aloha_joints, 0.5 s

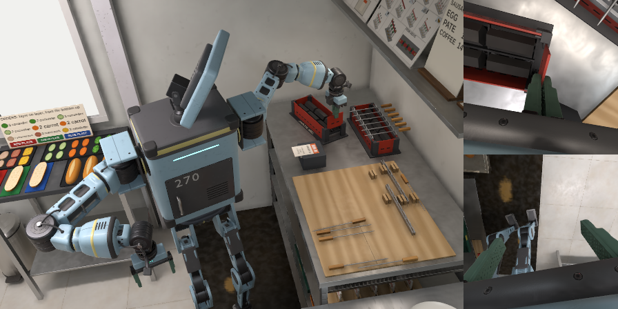R joints 86 67 -91 136 77 -85 70, 298 -269 134, 0 0 -100, 0 -100 0, 110. L joints 89 141 -108 67 108 -71 12, -192 780 146, 0 0 -100, 100 0 0, 2. Torso joints 510. Base. Camera 1308 -258 1337, -76 24 -61, 39 91 -12
[1.559, 2.452, -1.884, 1.163, 1.879, -1.240, 0.208, 0.02, 1.510, 1.166, -1.583, 2.375, 1.352, -1.482, 1.217, 1.00, 0.510, 0.000, 0.000, 0.000]

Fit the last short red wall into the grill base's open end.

[1.684, 2.417, -2.015, 1.109, 1.835, -1.162, 0.199, 0.00, 1.510, 1.167, -1.583, 2.374, 1.352, -1.482, 1.217, 1.00, 0.510, 0.000, 0.000, 0.000]
